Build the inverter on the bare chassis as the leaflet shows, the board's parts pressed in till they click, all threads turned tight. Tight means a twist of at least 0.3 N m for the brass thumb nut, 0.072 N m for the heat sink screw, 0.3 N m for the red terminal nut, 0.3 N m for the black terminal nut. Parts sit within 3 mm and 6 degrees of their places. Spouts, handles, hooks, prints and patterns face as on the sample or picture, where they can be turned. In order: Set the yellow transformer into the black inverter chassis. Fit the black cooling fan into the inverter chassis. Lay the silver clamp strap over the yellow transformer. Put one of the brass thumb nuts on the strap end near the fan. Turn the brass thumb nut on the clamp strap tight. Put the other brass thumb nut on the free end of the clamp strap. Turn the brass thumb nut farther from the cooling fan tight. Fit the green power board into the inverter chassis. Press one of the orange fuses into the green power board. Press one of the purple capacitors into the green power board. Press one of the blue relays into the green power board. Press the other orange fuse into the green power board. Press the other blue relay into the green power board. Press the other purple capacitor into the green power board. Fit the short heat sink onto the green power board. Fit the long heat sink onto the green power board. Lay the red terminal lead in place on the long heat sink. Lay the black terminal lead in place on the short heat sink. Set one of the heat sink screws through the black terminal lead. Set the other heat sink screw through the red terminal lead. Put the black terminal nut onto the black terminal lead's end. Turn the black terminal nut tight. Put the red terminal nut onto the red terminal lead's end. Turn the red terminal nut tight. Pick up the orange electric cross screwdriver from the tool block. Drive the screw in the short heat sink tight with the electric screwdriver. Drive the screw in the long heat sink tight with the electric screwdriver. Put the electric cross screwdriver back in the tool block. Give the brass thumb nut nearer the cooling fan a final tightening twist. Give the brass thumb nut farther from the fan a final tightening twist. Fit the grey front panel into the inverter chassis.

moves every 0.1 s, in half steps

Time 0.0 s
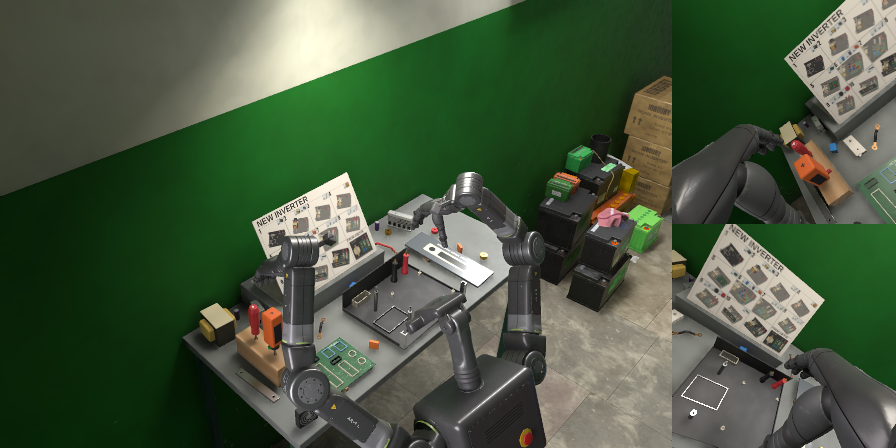C535 R565760614500600500436500576096t515488623i521606624m504606625r487607622l472604602e633768608 L465757550500600500565500424096t515512623i521394624m504394625r487393622l472396602e482772487

R502498499 L502498499
R503494498 L503494498
R504486495e501490497 L504486495e503490501
R506476494501500502500e502480496 L506474494501500502500e503480498
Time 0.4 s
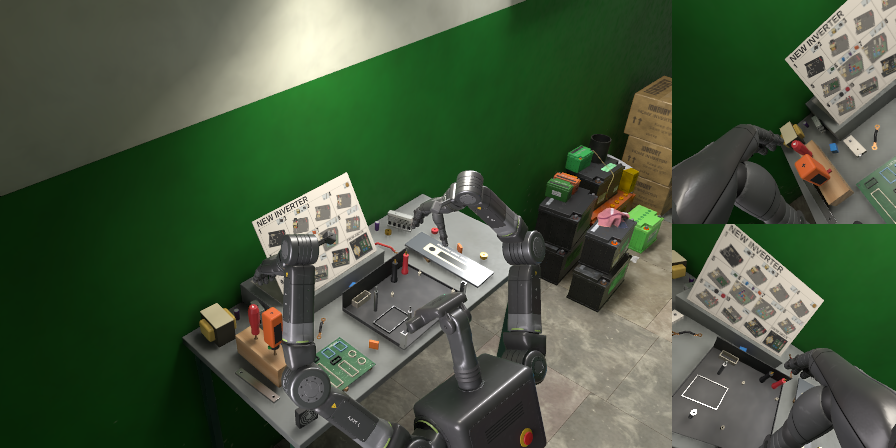C535 R565759614500600500436500576096t515488623i521606624m504606625r487607622l472604602e633767607 L465756550500600500565500424096t515512623i521394624m504394625r487393622l472396602e483771487

R507468493e503472498 L507466493e505472497
R506464494e502468496 L506462494501500502500e504468500
R502458496501500502500e503460493 L503458498e507462503
R502450499e501454490 L502452499e510456505
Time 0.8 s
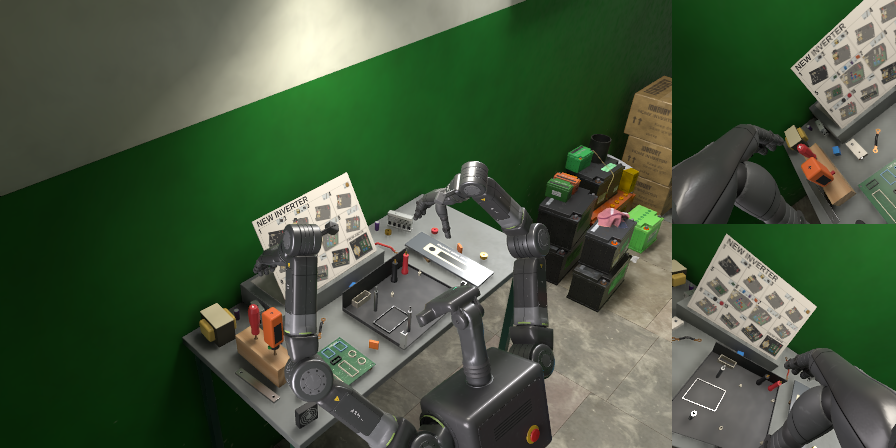C535 R566749612499600501436499576096t515488623i521606624m504606625r487607622l472604602e634760606 L466746548499600501565501424096t515512623i521394624m504394625r487393622l472396602e485763486

R503444498e499450487 L503444498e517450508
R503450498e500452488 L503448498e515454505
R502454499e502454489 L502452499e511456502
R500456500e505454490 L500456500e509458499
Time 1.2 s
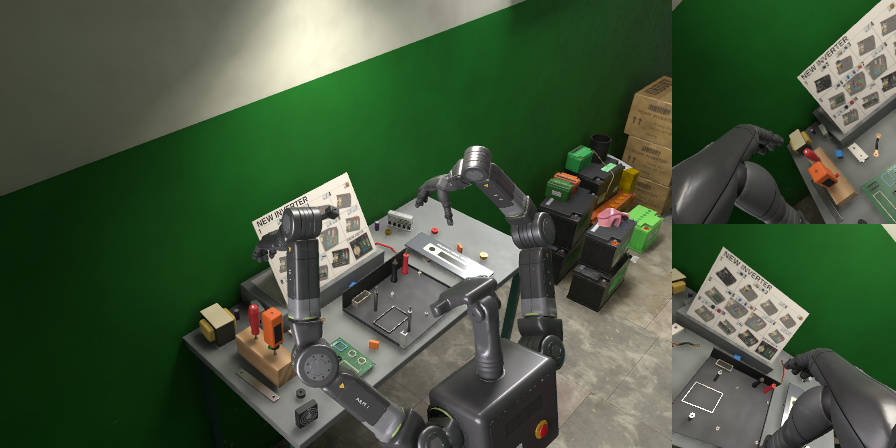C535 R567738612499600501436499576096t515488623i521606624m504606625r487607622l472604602e635749603 L467735548499600501565501424096t515512623i521394624m504394625r487393622l472396602e488753487

R500454500e504452488 L502454499e512454500
R502456499e504454488 L502454499e512456500
R502456499e504454488 L502454499e512456500
R502454499e502454489 L500456500e512456500
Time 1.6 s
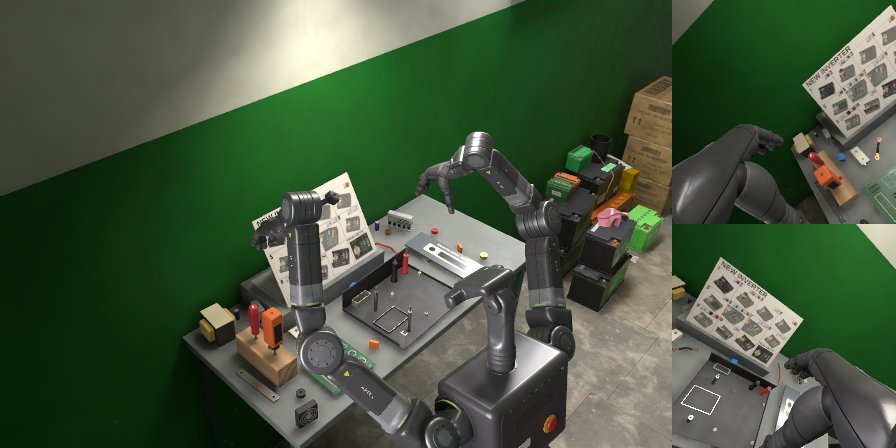C535 R566729612499600501436499576096t515488623i521606624m504606625r487607622l472604602e636739600 L467725548499600501565501424096t515512623i521394624m504394625r487393622l472396602e491742487

R500454500e502454489 L500454500e514454500
R500454500e502454489 L500454500e514454500
R502458499e503456491 L502458499e512458500
R502458499e502456489 L500458500e513458501
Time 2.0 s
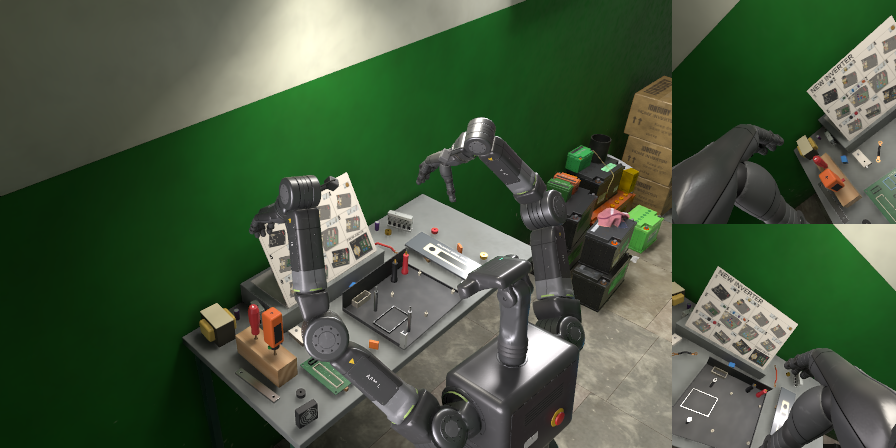C535 R566719612499600501436499577096t515488623i521606624m504606625r487607622l472604602e637729598 L466716548499600500565501424096t515512623i521394624m504394625r487393622l472396602e494732487

R500458500e501456490 L500456500e513456501
R500456500e501456490 L502456499e513456501
R502454499500500500500e498456489 L503456501e514456503
R502458499e499458491 L501458502e512458504
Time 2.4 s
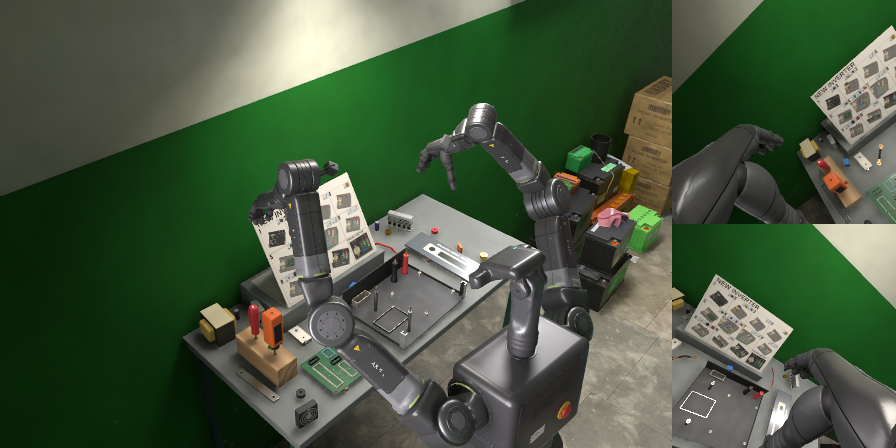C535 R566711613499600500436499576096t515488623i521606624m504606625r487607622l472604602e637719596 L466708549499600500564501424096t515512623i521394624m504394625r487393622l472396602e497723487

R500460500e500458493 L500458500e512458504
R501458502e499458491 L500458500e512456504
R500460500e500460493 L502460499e511460502
R502462499e500462493 L502462499e509462503
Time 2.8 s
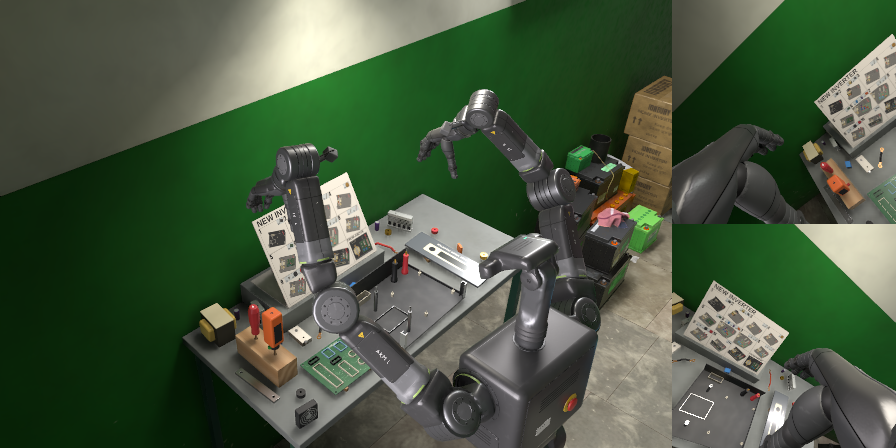C535 R566702613499600500436499576096t515488623i521606624m504606625r487607622l472604602e637710594 L466699549499600500565501424096t515512623i521394624m504394625r487393622l472396602e499714488

R502464499e500462496 L500464500500500500500e508462502
R500462500e498462494 L500462500e509460503
R500462500500500500500e498460494 L502460499e508460505
R502462499e500462496 L502462499e508462505
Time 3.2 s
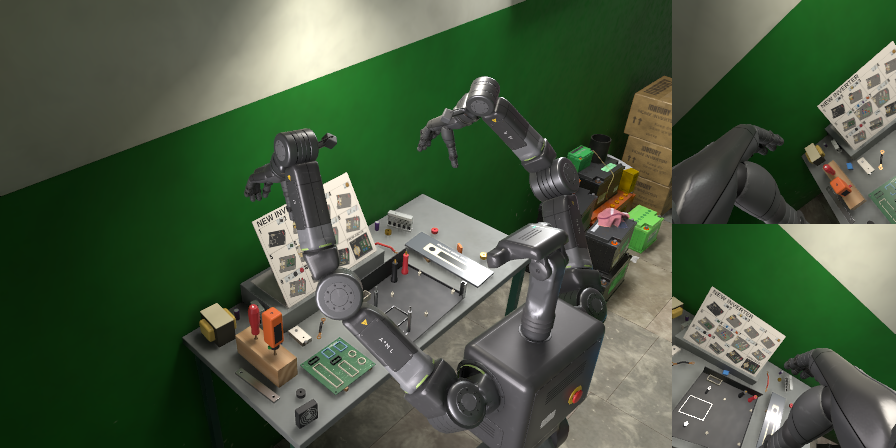C535 R565695613499600500436499576096t515488623i521606624m504606625r487607622l472604602e637702593 L466692549500600500564500424096t515512623i521394624m504394625r487393622l472396602e502705488

R502464499e498464497 L502464499500500500500e508464505
R502464499500500500500e498464497 L500464500e508464505
R500462500e498462497 L500462500e507462507
R502464499e499464498 L502464499e502466506
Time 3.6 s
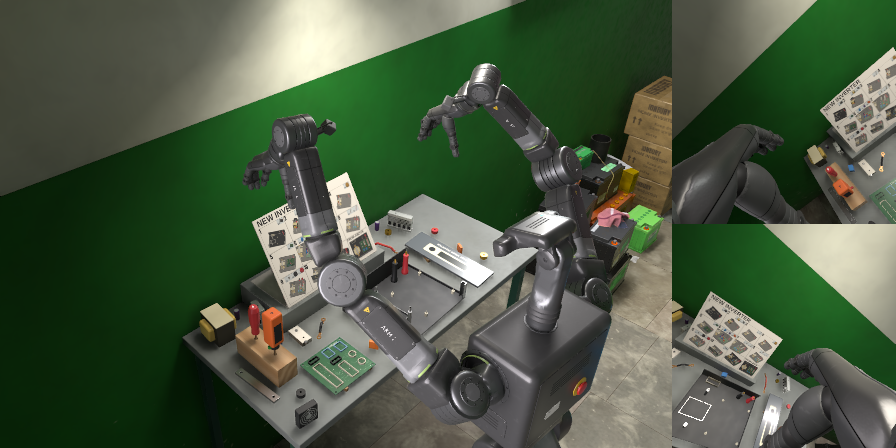C535 R565686614499600500436500576096t515488623i521606624m504606625r487607622l472604602e637694592 L465683550500600500564500424096t515512623i521394624m504394625r487393622l472396602e503697489

R502472499e502470503 L502472499e495474503
R502478499500500500500e502476506 L501480497e491484504
R502486499e499486503 L501486497500500500500e493490504
Le500496504
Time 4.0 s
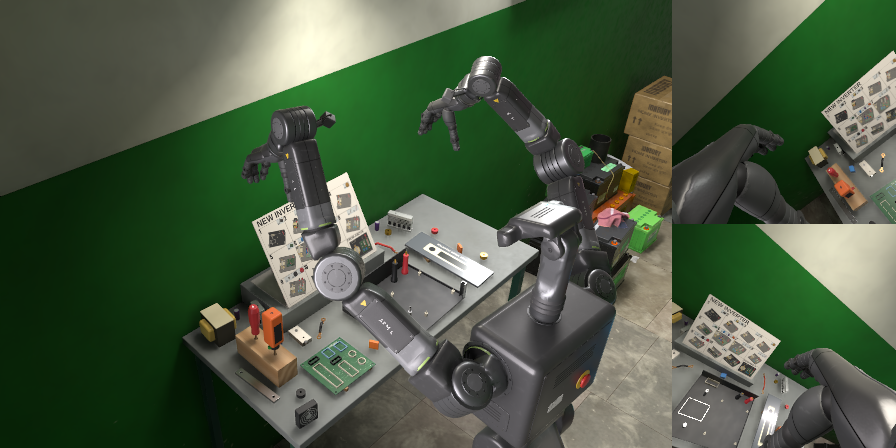C535 R565683614500600500436500576096t515488623i521606624m504606625r487607622l472604602e638689593 L465680550500600500564500424096t515512623i521394624m504394625r487393622l472396602e502693490

hold
hold
hold
L503496498
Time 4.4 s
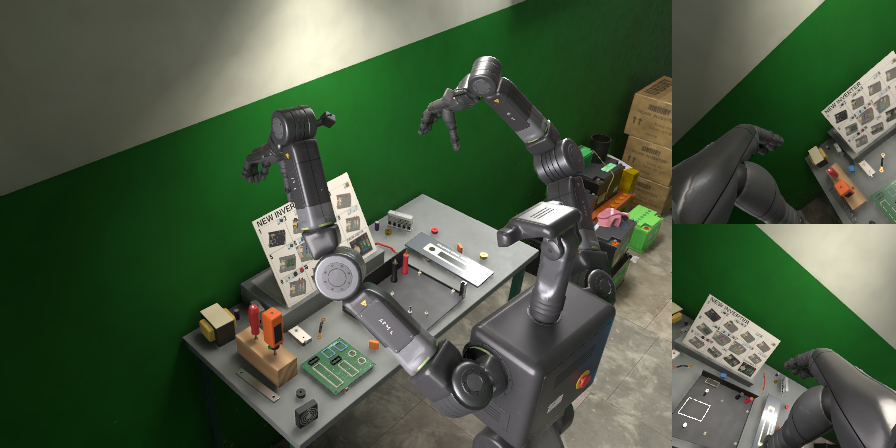C535 R565683614500600500436500576096t515488623i521606624m504606625r487607622l472604602e638689593 L465680550500600500564500424096t515512623i521394624m504394625r487393622l472396602e502693490

hold
R498498497498500501500
R491500494496498505500
R485502488492496510500
R479506482488494515500e507508507
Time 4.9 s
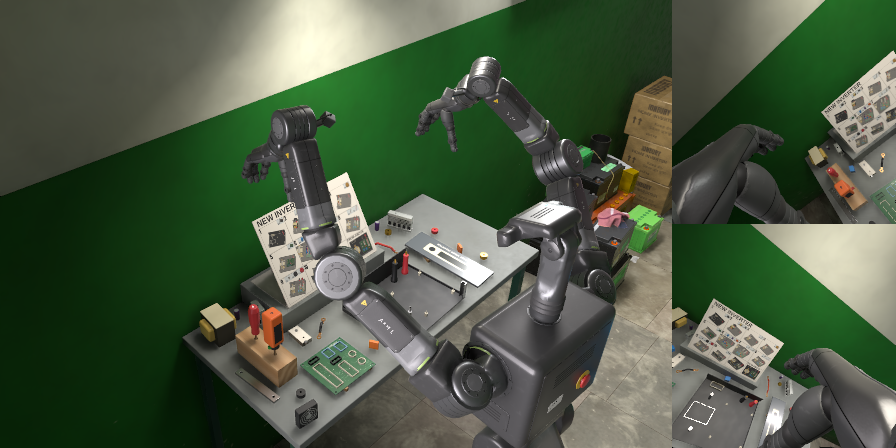C535 R563683613496600497434500575096t515488623i521606624m504606625r487607622l472604602e637690593 L465680550500600500564500424096t515512623i521394624m504394625r487393622l472396602e502693490

R470508476484494520500e513508509
R465506468478494526500e512512511
R461504461472492530500e511518514
R460502452464492533500e512522516
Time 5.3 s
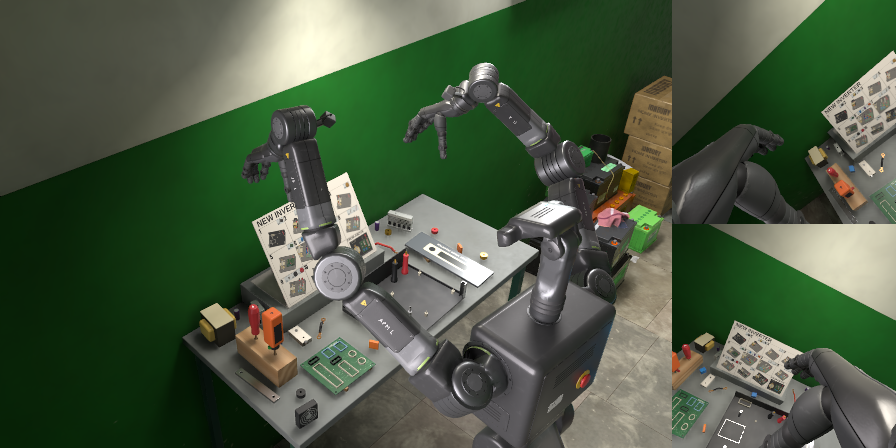C535 R555685606479596481431499572096t515488623i521606624m504606625r487607622l472604602e640692596 L465680550500600500564500424096t515512623i521394624m504394625r487393622l472396602e502693490

R459496443456492535500e516524518
R463488436447494536500e519526519
R467480431436494537500e519528519
R475470428427494535500e524532518
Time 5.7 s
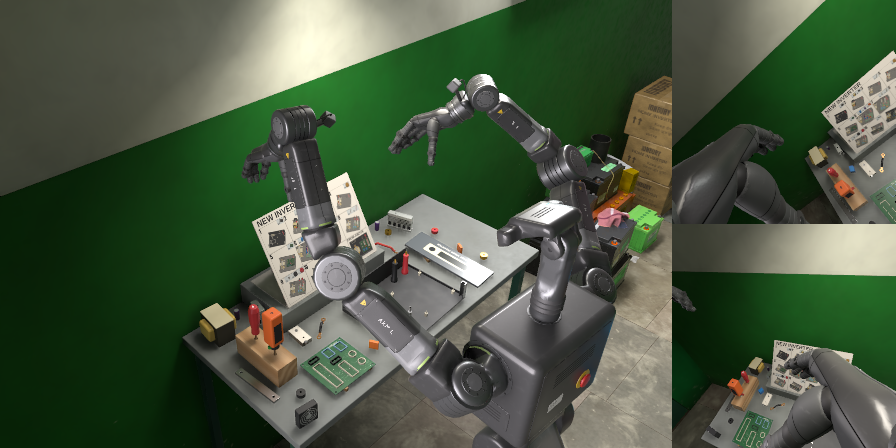C535 R546683594460578451427506568096t515488623i521606624m504606625r487607622l472604602e644698599 L465680550500600500564500424096t515512623i521394624m504394625r487393622l472396602e502693490

R485460429417496534500e525534520
R495446437408496531500e526536519
R506436451397496525500e528538518
R514428470387496520500e530538517
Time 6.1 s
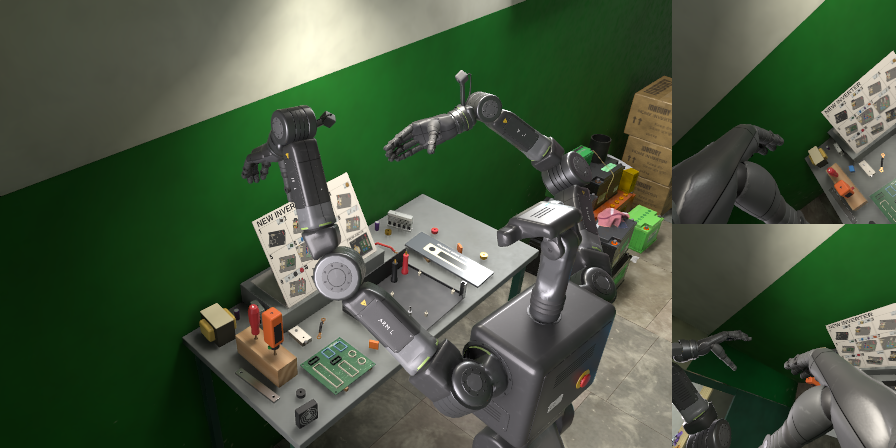C535 R543670577450513415420531552096t515488623i521606624m504606625r487607622l472604602e649705603 L465680550500600500564500424096t515512623i521394624m504394625r487393622l472396602e502693490

R522424493379496516500e529538515
R526426522375496509500e532540513
R530434550369494503500e531540511
R530450576365492501500e534540509
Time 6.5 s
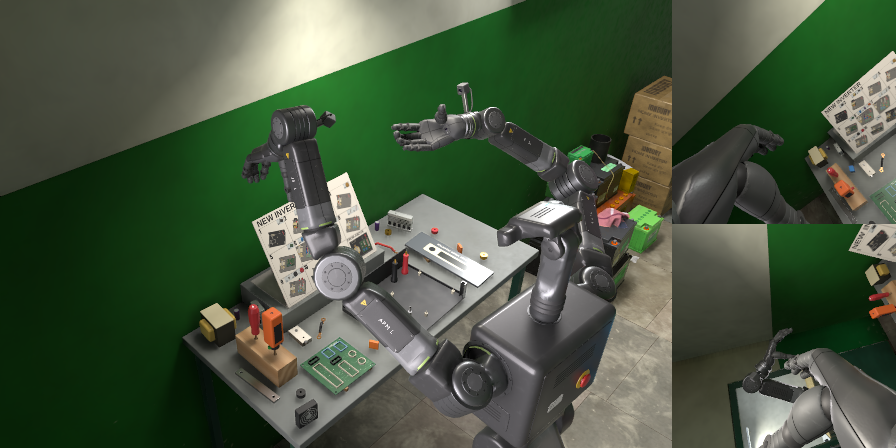C535 R548651582454436439416554507096t515488623i521606624m504606625r487607622l472604602e656713606 L465680550500600500564500424096t515512623i521394624m504394625r487393622l472396602e502693490

R527474597363492498500e533540507
R523502614362492496500e532538506
R520532620361492494500
R517562620361494491500
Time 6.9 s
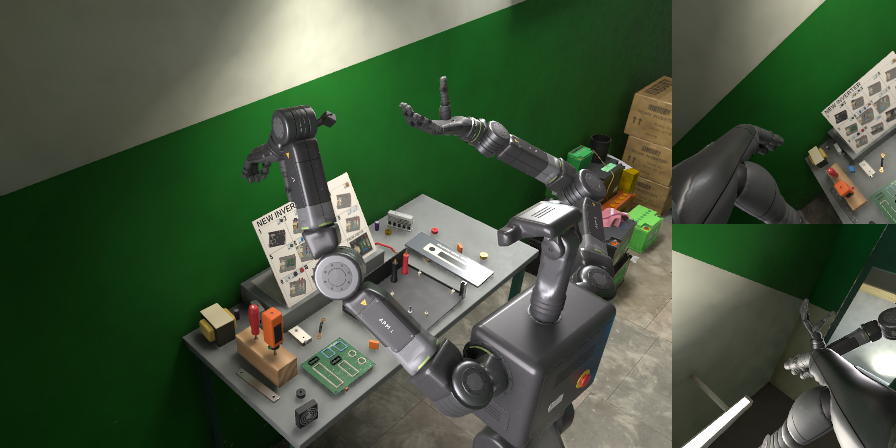C535 R553651609453414521419533452096t515488623i521606624m504606625r487607622l472604602e663721607 L465680550500600500564500424096t515512623i521394624m504394625r487393622l472396602e502693490

R515592609363496490500
R516618592368498490500
R518638572372500489500
R521650548377504486500
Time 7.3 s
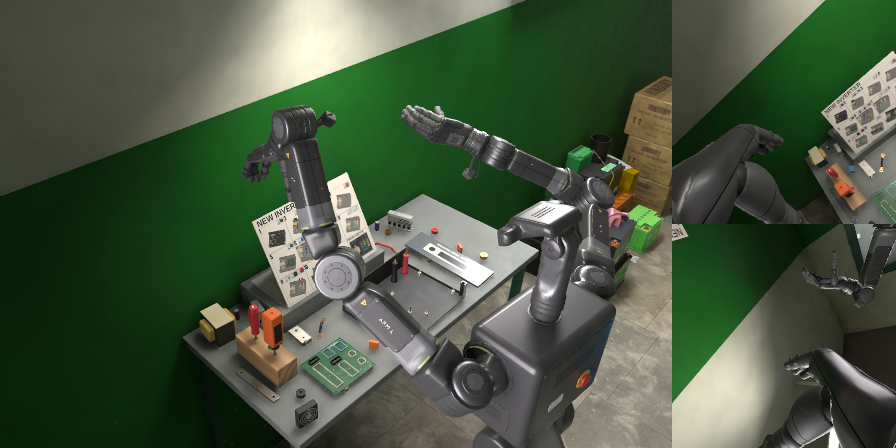C535 R556677632447473581420482442096t515488623i521606624m504606625r487607622l472604602e670727606 L465680550500600500564500424096t515512623i521394624m504394625r487393622l472396602e502693490

R528658525380510484500
R534658502389514483500
R540652481397516480500
R545642466405516478500
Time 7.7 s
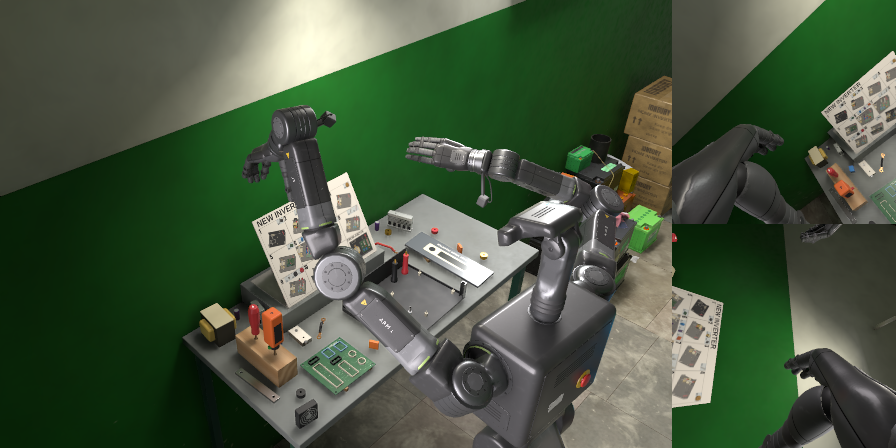C535 R563715634456549575413456478096t515488623i521606624m504606625r487607622l472604602e677731604 L465680550500600500564500424096t515512623i521394624m504394625r487393622l472396602e502693490

R550628456413518475500
R555612448422520474500e517516494
R554596444432520475500
R554580444442518476500
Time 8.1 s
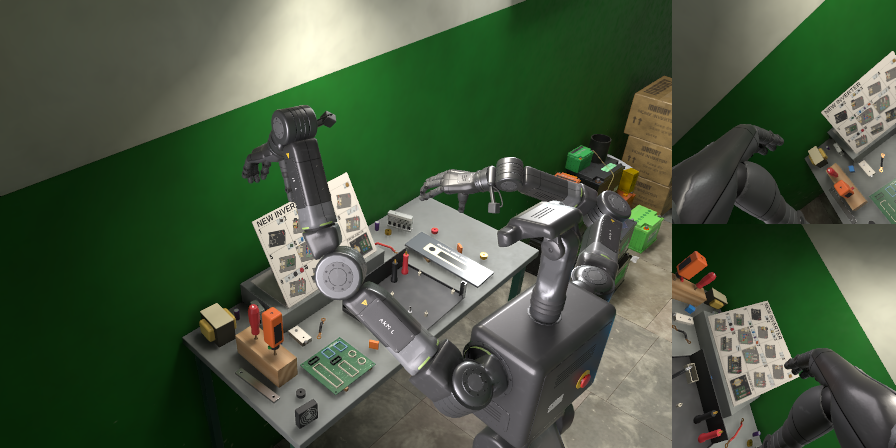C535 R575742623477590538406470514096t515488623i521606624m504606625r487607622l472604602e682735602 L465680550500600500564500424096t515512623i521394624m504394625r487393622l472396602e502693490

R549564447449516476500
R542550451458514479500
R537538457468512483500
R531528466476510485500
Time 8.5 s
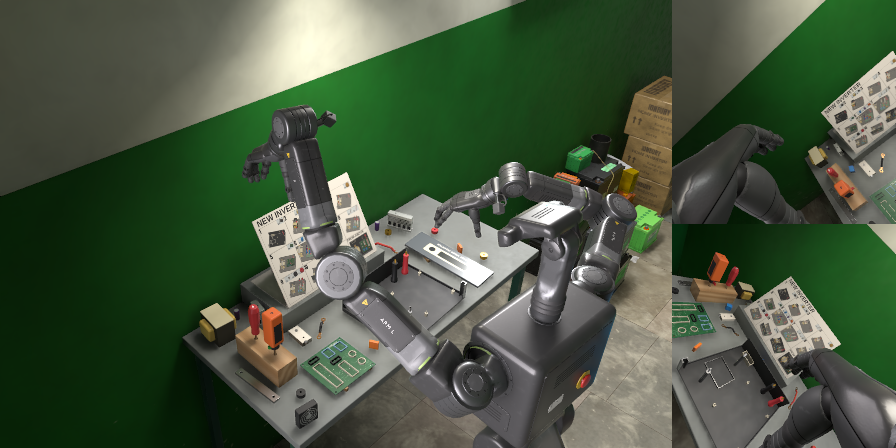C535 R586755611494599509405492531096t515488623i521606624m504606625r487607622l472604602e685736601 L465680550500600500564500424096t515512623i521394624m504394625r487393622l472396602e502693490

R523516476482506487500
R512508485490504492500
R505502492496502498500
hold
